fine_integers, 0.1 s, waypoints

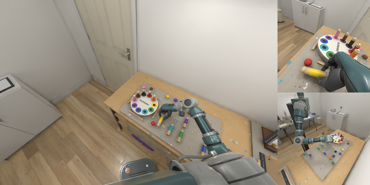R 380 -245 65, -24 24 -94, 72 69 0, 7, tips 16 31 124, 16 62 125, 6 44 67, -10 40 59, -21 40 54. Base. Camera 126 -19 716, 62 -11 -78, -19 -98 0
38035,-24481,6478,-11005,-25907,-1868,721,1556,3075,12383,1571,6204,12517,645,4387,6653,-958,4020,5902,-2113,4027,5370,0,0,0

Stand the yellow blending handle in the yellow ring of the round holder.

41597,-23518,9933,-12294,-28988,-24,0,1649,4224,12084,1758,4900,12107,648,4489,6353,-961,4129,5688,-2121,4139,5107,10,-8,5
